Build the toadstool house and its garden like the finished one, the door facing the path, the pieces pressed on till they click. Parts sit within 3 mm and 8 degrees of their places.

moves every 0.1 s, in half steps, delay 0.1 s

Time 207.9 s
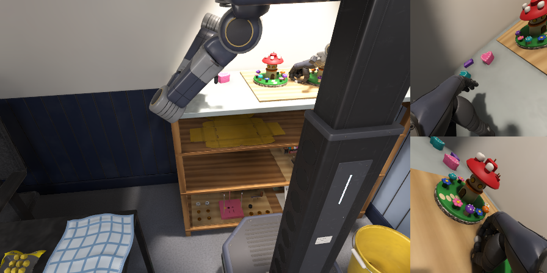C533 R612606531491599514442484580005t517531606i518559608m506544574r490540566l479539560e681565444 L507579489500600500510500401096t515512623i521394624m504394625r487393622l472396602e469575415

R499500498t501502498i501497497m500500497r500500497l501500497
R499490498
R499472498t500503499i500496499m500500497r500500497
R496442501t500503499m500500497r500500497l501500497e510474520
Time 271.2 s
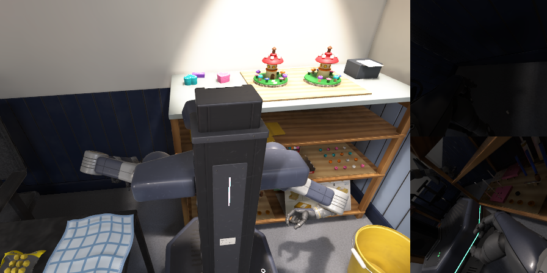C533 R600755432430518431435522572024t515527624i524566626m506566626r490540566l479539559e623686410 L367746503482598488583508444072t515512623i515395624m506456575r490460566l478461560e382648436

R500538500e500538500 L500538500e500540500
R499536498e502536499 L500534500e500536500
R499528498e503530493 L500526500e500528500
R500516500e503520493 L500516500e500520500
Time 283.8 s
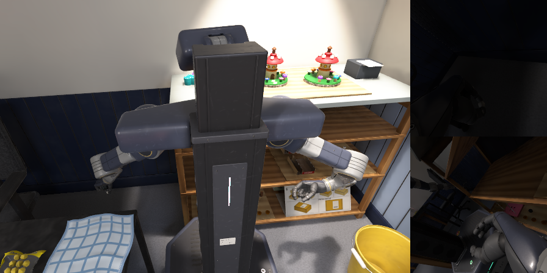C533 R601703432430518431435522572024t515527624i524566626m506566626r490540566l479539559e624635408 L347749495495600495590502455004t514467625i516441626m507456565r490458557l478459552e394645431

R499464498e498464504 L500464500e504462502
R499470498e497466507 L500470500e507466507
R500476500e498474508 L500476500e507474507
R500486500e498484504 L502484499e504484502
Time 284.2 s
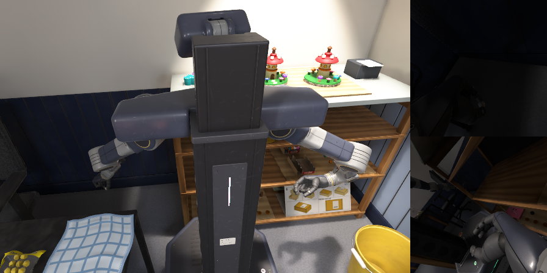C533 R601695432430518431435522572024t515527624i524566626m506566626r490540566l479539559e624627408 L347741495495600495590502456004t514467625i516441626m507456565r490458557l478459552e395637432

R499494498 L501492497e500492500
hold
hold
L500498500
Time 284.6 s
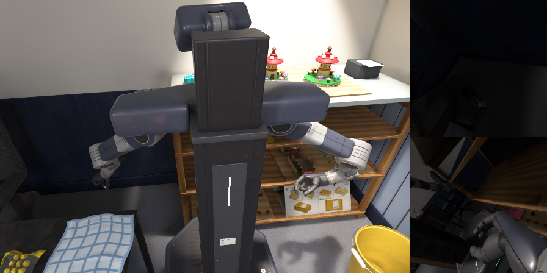C533 R600694432430518431434522572024t515527624i524566626m506566626r490540566l479539559e623625409 L347739494495600495589502455004t514467625i516441626m507456565r490458557l478459552e395635432

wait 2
R502494499 L500494500
R500486500e500488500 L500486500e500490500
R500478500e501478502 L499478498e501480502
R499472498e499472503 L499472498e501472502
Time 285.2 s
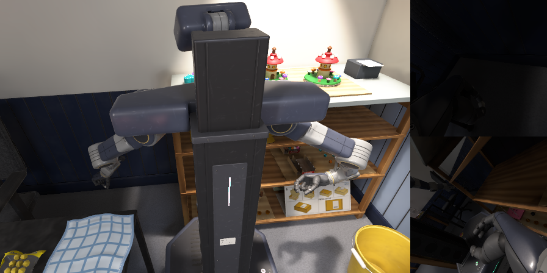C533 R601692432430518431435522572024t515527624i524566626m506566626r490540566l479539559e624624409 L347738495495600495589502455004t514467625i516441626m507456565r490458557l478459552e395634432

R499464498e500466500 L500464500e500464500
R502456499e501458497 L500456500e498458497
R502450499e503454493 L501448497e493454493
R499452498e502456496 L499450498e494454494
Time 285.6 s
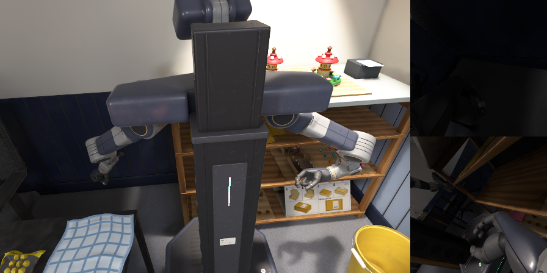C533 R601684432430518431435522572024t515527624i524566626m506566626r490540566l479539559e624616408 L347730495495600495589502455004t514467625i516441626m507456565r490458557l478459552e395626432

R499456498e502458499 L500456500e499458498
R500460500e500460500 L502460499e500460500
R500462500e499464503 L502462499e501462502
R499462498e498462501 L500460500e501462502
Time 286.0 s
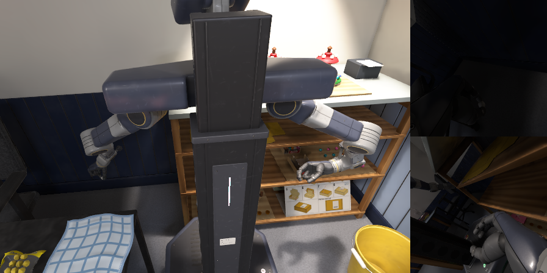C533 R601674432430518431435522572024t515527624i524566626m506566626r490540566l479539559e624606408 L347720495495600495589502455004t514467625i516441626m507456565r490458557l478459552e394616431

R499460498e500460500 L500458500t502491498e500460500
R501460497e500460500 L499460498e500460500
R502462499e499462503 L501462497e501462502
R502460499e500460500 L502460499e501462502
